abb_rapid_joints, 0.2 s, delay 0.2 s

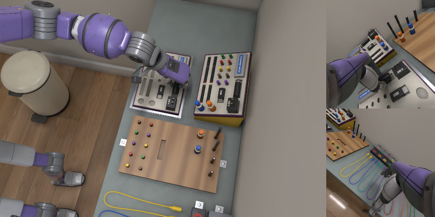R joints 24 33 -12 144 21 -103 33, 362 -192 130, -10 0 -99, 99 0 -10, 96, tips 15 -12 123, 21 106 124, 4 106 125, -13 107 122. L joints 50 44 -30 85 36 -56 11, 572 323 30, 1 10 -99, -99 14 0, 6, tips 15 -32 124, 16 -60 125, 7 -45 63, -10 -42 56. Torso joints 449. Base. Camera 572 -119 914, -4 37 -93, 100 7 -2
T_ROB_R: MoveAbsJ [24.1,32.7,-11.8,143.9,20.9,-103.3,33.3], vmax, fine, tool0;
T_ROB_R: g_MoveTo 96.0;
T_ROB_R: Set_thumb [14.9,-12.0,123.1];
T_ROB_R: Set_index [21.1,105.6,124.2];
T_ROB_R: Set_middle [3.9,106.3,125.3];
T_ROB_R: Set_ring [-12.5,106.7,121.6];
T_ROB_L: MoveAbsJ [50.3,43.6,-30.0,84.9,36.5,-55.6,11.3], vmax, fine, tool0;
T_ROB_L: g_MoveTo 5.9;
T_ROB_L: Set_thumb [15.0,-31.9,123.7];
T_ROB_L: Set_index [15.6,-60.2,124.6];
T_ROB_L: Set_middle [6.7,-45.3,62.6];
T_ROB_L: Set_ring [-9.9,-42.3,55.9];
Set_torso [449.1];
Set_base [0.0,0.0,0.0];

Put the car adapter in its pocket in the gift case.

T_ROB_L: MoveAbsJ [50.0,43.3,-30.2,84.3,36.5,-54.7,10.7], vmax, fine, tool0;
T_ROB_L: g_MoveTo 0.0;
T_ROB_L: Set_thumb [16.1,-43.8,120.3];
T_ROB_L: Set_index [17.3,-48.3,120.7];
T_ROB_L: Set_middle [6.7,-44.5,63.0];
T_ROB_L: Set_ring [-9.9,-42.4,55.8];
